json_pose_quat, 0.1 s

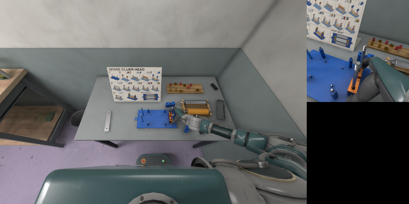R 412 -137 47, -1 47 -88, 100 1 0, 88, tips 15 -5 124, 24 98 125, 6 98 125, -10 41 61, -22 40 56. Base. Head 0 60. Camera 119 -5 772, 50 0 -86, 0 -100 0
{"arm": {"position": [0.412, -0.137, 0.047], "rotation": [0.173, -0.684, -0.688, -0.170], "gripper": 0.088, "thumb": [0.015, -0.005, 0.124], "index": [0.024, 0.098, 0.125], "middle": [0.006, 0.098, 0.125], "ring": [-0.010, 0.041, 0.061], "little": [-0.022, 0.040, 0.056]}, "base": [0.000, 0.000, 0.000], "head": [-0.001, 1.040]}

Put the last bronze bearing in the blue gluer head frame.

{"arm": {"thumb": [0.015, -0.004, 0.124], "index": [0.024, 0.099, 0.125], "ring": [-0.010, 0.040, 0.065], "little": [-0.021, 0.039, 0.059]}}
